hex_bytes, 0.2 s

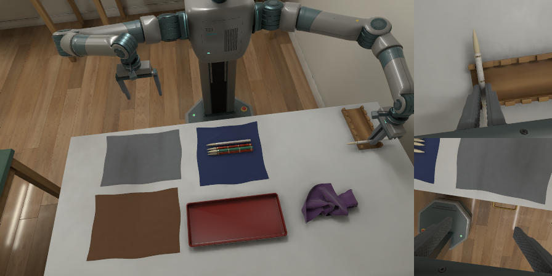R -323 861 742, 0 100 0, -99 0 -11, 128. L 679 1037 577, 0 100 0, -11 0 99, 11. Base. Camera 1934, -5 86 51, 100 6 0

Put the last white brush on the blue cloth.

8008008008008008000007FF7FE77B800800800EFA800800800
